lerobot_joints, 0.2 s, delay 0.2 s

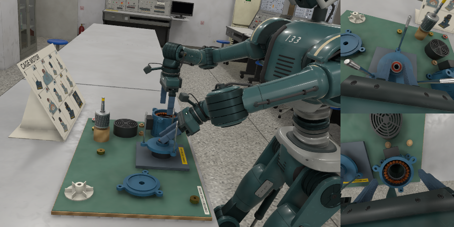R joints 53 48 -57 112 -111 103 47, 420 -220 128, 0 -1 -100, 13 -99 1, 110. L joints 73 10 -109 110 -161 90 109, 441 -24 88, 75 -3 -66, -4 -100 0, 31. Torso joints 428. Base. Camera 571 962 540, -13 -93 -35, -99 10 11
{"right_j1.pos": 53.5, "right_j2.pos": 47.8, "right_j3.pos": -57.2, "right_j4.pos": 111.9, "right_j5.pos": -111.5, "right_j6.pos": 102.6, "right_j7.pos": 47.2, "right_grip.pos": 100, "left_j1.pos": 73.1, "left_j2.pos": 10.1, "left_j3.pos": -109.2, "left_j4.pos": 109.6, "left_j5.pos": -160.6, "left_j6.pos": 90.1, "left_j7.pos": 109.1, "left_grip.pos": 28, "t1.pos": 427.8, "forward.pos": 0.0, "left.pos": 0.0, "turn_left.pos": 0.0}

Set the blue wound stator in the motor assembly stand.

{"right_j1.pos": 53.5, "right_j2.pos": 47.8, "right_j3.pos": -57.2, "right_j4.pos": 111.9, "right_j5.pos": -111.5, "right_j6.pos": 102.6, "right_j7.pos": 47.2, "right_grip.pos": 100, "left_j1.pos": 73.1, "left_j2.pos": 10.1, "left_j3.pos": -109.2, "left_j4.pos": 109.5, "left_j5.pos": -160.6, "left_j6.pos": 90.1, "left_j7.pos": 109.1, "left_grip.pos": 41, "t1.pos": 427.8, "forward.pos": 0.0, "left.pos": 0.1, "turn_left.pos": 0.0}
